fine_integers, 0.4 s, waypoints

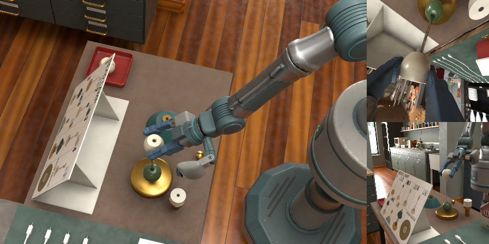R 502 505 1017, 52 56 -65, -74 68 0, 53. Base. Camera 187 976 2241, 22 -43 -88, -81 -58 8
50177,50515,101661,-9305,21183,4266,5345,0,0,0

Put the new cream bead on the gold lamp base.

50204,50537,92648,-9306,21168,4257,4558,-2,-7,0
